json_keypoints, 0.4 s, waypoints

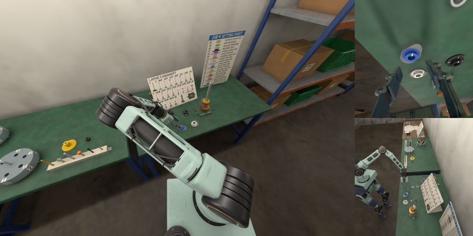R 525 94 80, 17 -55 -82, 95 30 -1, 56. Base. Camera -5 131 803, 63 -4 -78, -6 -100 0
{"arm": {"points": [504.2, 159.8, 178.6, 488.3, 82.2, 80.7, 561.1, 105.5, 80.3]}, "base": [0.0, 0.0, 0.000]}

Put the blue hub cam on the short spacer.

{"arm": {"points": [508.2, 133.7, 131.0, 492.2, 56.0, 33.1, 565.0, 79.3, 32.6]}}
